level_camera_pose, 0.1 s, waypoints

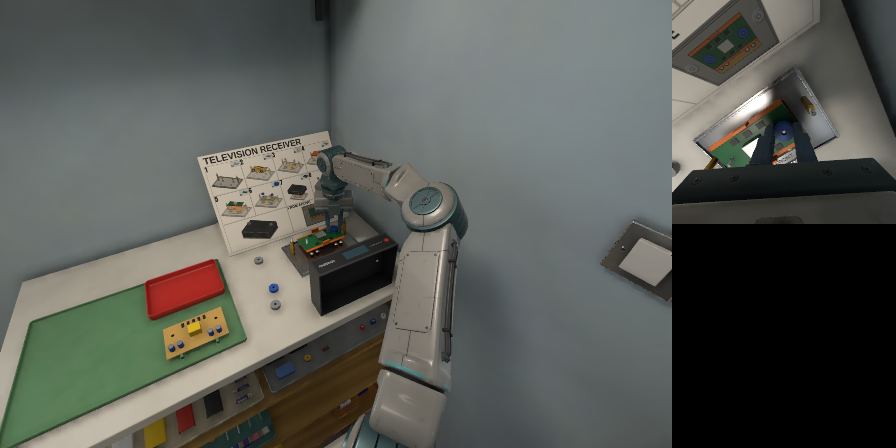R -6 576 735, 1 100 0, 100 -1 4, 23. Base. Camera 1485, 0 61 79, 100 0 0
R498644434501600500600499504023 B500500500

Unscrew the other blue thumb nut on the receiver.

R498644434500600500600500505020 B501500500
